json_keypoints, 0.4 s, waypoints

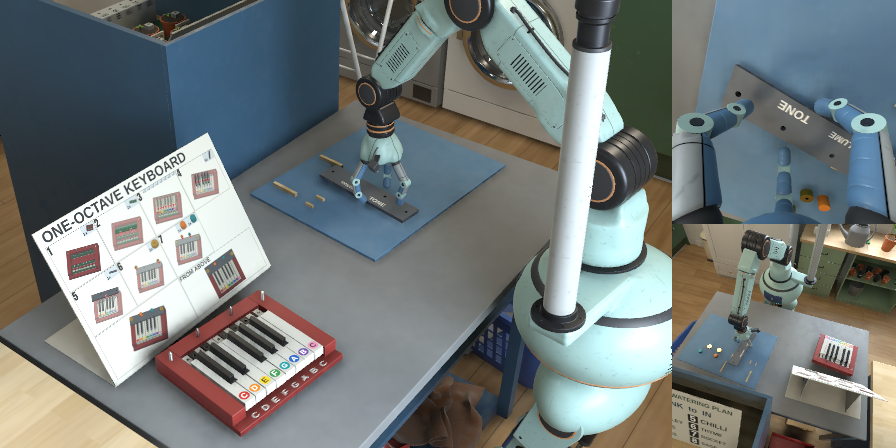R 499 10 36, -11 0 -99, 99 4 -10, 78, tips 0 -47 147, 40 24 147, -41 24 147. Base. Camera -576 1259 1140, 57 -58 -59, -71 -70 1
{"arm": {"points": [511.1, 9.7, 155.8, 450.0, 8.2, 41.6, 547.1, 11.6, 31.3], "thumb": [0.0, -46.7, 146.8], "index": [40.5, 23.7, 146.9], "middle": [-40.6, 23.6, 146.9]}, "base": [0.0, 0.0, 0.000]}

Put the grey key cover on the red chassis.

{"arm": {"points": [511.3, 10.7, 148.4, 450.0, 8.6, 34.2, 547.2, 11.1, 23.9], "index": [40.7, 23.9, 146.9], "middle": [-40.6, 23.9, 146.8]}, "base": [0.1, 0.0, 0.000]}
